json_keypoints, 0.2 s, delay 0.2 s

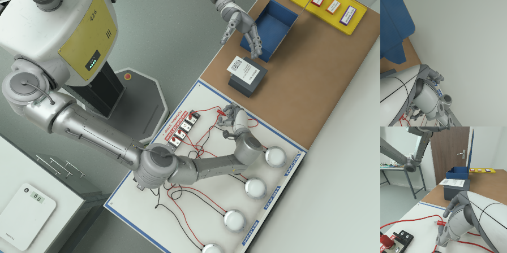R 586 44 40, -61 4 -79, 6 100 0, 12, tips 16 31 123, 18 71 124, 7 47 80, -11 44 71. L 546 189 328, 30 -95 9, -90 -25 35, 104, tips 9 10 133, 25 -112 135, 6 -113 135, -11 -113 131. Base. Camera 568 -260 1093, -7 19 -98, 90 43 2
{"right": {"points": [659.2, 39.1, 134.6, 584.6, 28.0, 39.9, 586.6, 59.5, 39.9], "thumb": [16.4, 31.1, 122.5], "index": [17.7, 70.7, 123.8], "middle": [7.1, 47.1, 80.0], "ring": [-10.6, 43.9, 70.8]}, "left": {"points": [510.1, 302.7, 317.2, 490.5, 173.1, 349.9, 602.2, 204.6, 306.9], "thumb": [8.8, 9.9, 133.1], "index": [24.9, -112.5, 134.8], "middle": [6.5, -112.5, 135.3], "ring": [-11.4, -113.2, 131.3]}, "base": [0.0, 0.0, 0.000]}

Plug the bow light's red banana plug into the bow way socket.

{"right": {"points": [660.3, 36.3, 133.5, 585.7, 25.1, 38.8, 587.7, 56.9, 38.8], "thumb": [16.5, 31.1, 122.6], "index": [17.5, 71.0, 123.7], "middle": [7.1, 47.2, 80.2], "ring": [-10.6, 44.2, 70.4]}, "left": {"points": [510.1, 302.7, 317.4, 490.5, 173.1, 349.9, 602.2, 204.6, 307.0]}, "base": [-0.1, 0.1, 0.000]}
